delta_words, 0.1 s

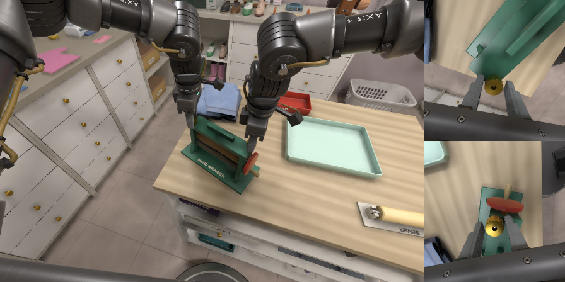R 119 420 353, 0 100 0, -29 0 -96, 36. L -64 420 448, 0 100 0, -16 0 -99, 36. Base. Camera 587, 0 76 65, 100 0 0

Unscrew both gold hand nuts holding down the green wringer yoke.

R right 0 cw 29 close 9 L up 1 cw 28 close 9
